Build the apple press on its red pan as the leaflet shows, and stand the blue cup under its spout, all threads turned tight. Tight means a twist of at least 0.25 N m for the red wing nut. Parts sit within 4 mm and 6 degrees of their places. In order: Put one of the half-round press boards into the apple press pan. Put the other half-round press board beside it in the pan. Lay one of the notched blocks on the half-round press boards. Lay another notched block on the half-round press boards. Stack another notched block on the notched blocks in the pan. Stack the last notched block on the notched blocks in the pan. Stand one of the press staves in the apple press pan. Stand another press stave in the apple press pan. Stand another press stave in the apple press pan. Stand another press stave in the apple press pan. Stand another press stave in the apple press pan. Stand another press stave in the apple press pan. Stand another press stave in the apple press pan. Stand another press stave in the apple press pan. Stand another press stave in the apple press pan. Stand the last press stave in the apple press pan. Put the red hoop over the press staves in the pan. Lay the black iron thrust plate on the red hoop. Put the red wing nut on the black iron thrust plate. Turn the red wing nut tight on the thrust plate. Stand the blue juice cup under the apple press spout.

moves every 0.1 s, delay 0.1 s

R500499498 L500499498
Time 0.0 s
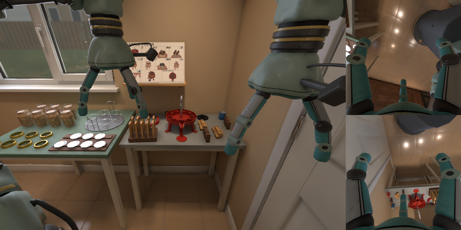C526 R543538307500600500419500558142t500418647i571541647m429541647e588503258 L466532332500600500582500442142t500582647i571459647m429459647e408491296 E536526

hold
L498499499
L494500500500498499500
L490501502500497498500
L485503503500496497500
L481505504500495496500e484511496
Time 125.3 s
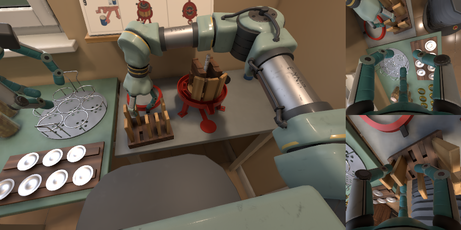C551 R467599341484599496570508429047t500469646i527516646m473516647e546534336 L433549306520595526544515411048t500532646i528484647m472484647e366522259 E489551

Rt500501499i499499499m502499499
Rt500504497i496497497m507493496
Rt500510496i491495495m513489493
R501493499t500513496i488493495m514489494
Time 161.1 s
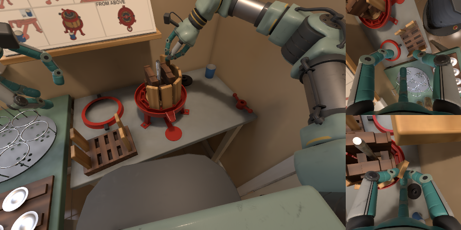C551 R495573385441581506521508597004t500482645i505504644m495504645e580536332 L433549305520595526544515411048t500532646i528484647m472484647e366522258 E489551

R499504500503503499500
R500504499
R500506499500500500500
R501508499498499501500
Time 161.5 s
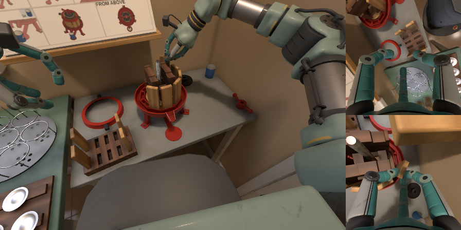C551 R495575386442581510524505597004t500482645i505504644m495504645e580536332 L433549305520595526544515411048t500532646i528484647m472484647e366522258 E489551

R501508500496497501500
R501507500495496502500
R500506500494495502500
R500506499494495502500
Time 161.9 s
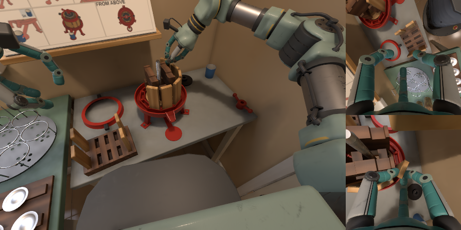C551 R495577386441581505521509597004t500482645i505504644m495504645e579539333 L433549305520595526544515411048t500532646i528484647m472484647e366522258 E489551

R500507499495496501500
R500508498495496501500
R500506498
R500504498
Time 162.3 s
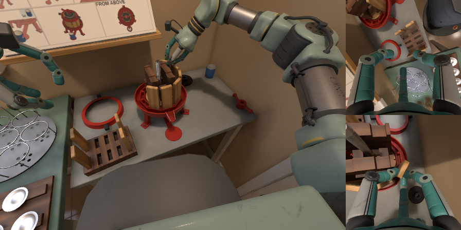C551 R495580386440580498517515598004t500482645i505504644m495504645e576540334 L433549305520595526544515411048t500532646i528484647m472484647e366522258 E489551

Rm533480466
hold
hold
L500499499500499500500
L497499500498494500500
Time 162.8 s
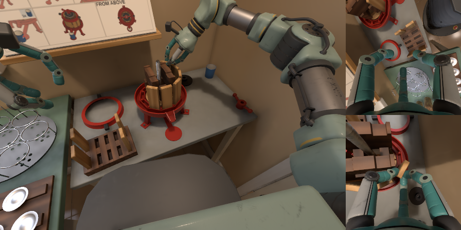C551 R495580386440580497516516597004t500481645i505504644m495504645e576541334 L433549305520595526544515412048t500532646i528484647m472484647e366522258 E489551

L490499501495485500500e501495498
L482499503490474499500e502490495
L473499504487462499500e502486491
L466498503485452499500e503484490
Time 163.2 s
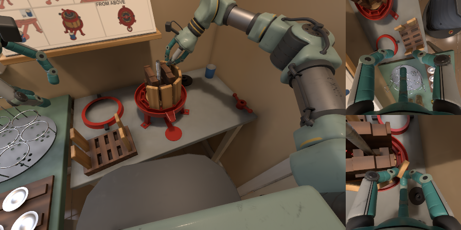C551 R495580386440580497516516597004t500481645i505504644m495504645e576541334 L428549306515597522564507424048t500532646i528484647m472484647e366519257 E489551

L461497502484445501500e503482488
L458496499484441501500e504481487
L458495497486441502500e504482486
L461495495488445502500e503484486
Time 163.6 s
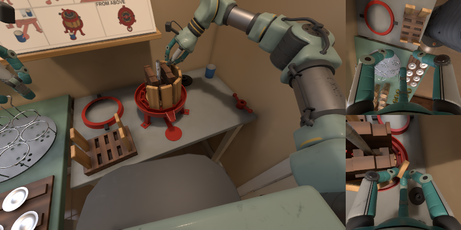C551 R495580386440580497516516597004t500481645i505504644m495504645e576541334 L414548306504599509598498478048t500532646i528484647m472484647e367513252 E489551

L466495494491453502500e503487489
L475495494493464502500e502490492
L485496495496478502500e502494496
L493498497498489501500
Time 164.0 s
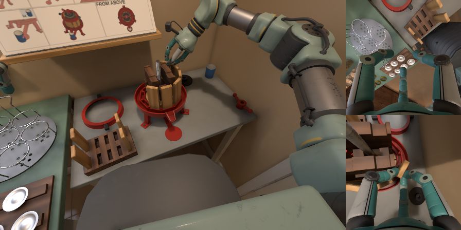C551 R495580386440580497516516597004t500481645i505504644m495504645e576541334 L404547304500600501597499525048t500532646i528484647m472484647e368510248 E489551

hold
hold
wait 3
L502498499
L503498499
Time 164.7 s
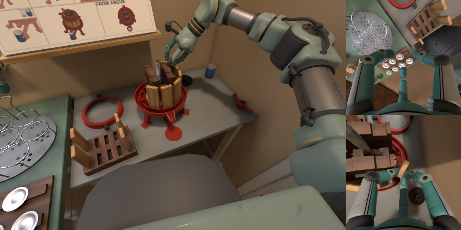C551 R495580386440580497516516597004t500481645i505504644m495504645e576541334 L403547304500600500596500528048t500532646i528484647m472484647e368510247 E489551

hold
hold
hold
Rt500522488i472483475m528483474
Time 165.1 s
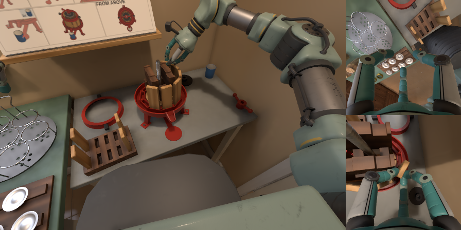C551 R495580386440580497516516597004t500481645i505504644m495504645e576541334 L404547304500600500596500528048t500532646i528484647m472484647e368510248 E489551

Rt500499503i504501499m496501499
Ri511505501m490505501
Rt500500503m489506501
Rt500501501i513507503m487507503
Rt500502499i510506502m489506502
